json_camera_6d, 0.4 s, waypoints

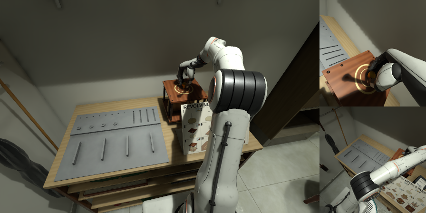R 162 -145 877, -1 75 66, -55 -55 62, 21, tips 21 47 176, 34 89 178, 9 89 177, -14 57 85, -30 57 77. Base. Camera 1568, 0 -74 -67
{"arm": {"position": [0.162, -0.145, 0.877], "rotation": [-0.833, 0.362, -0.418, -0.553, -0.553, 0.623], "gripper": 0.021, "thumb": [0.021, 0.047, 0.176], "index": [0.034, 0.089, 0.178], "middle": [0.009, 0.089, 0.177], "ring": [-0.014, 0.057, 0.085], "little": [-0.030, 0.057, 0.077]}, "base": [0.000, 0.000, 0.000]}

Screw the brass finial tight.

{"arm": {"position": [0.160, -0.145, 0.875], "rotation": [-0.992, 0.083, -0.094, -0.126, -0.666, 0.735], "gripper": 0.007, "thumb": [0.023, 0.058, 0.172], "index": [0.032, 0.082, 0.176], "middle": [0.009, 0.083, 0.175], "ring": [-0.015, 0.059, 0.081], "little": [-0.030, 0.059, 0.073]}, "base": [0.000, 0.000, 0.000]}
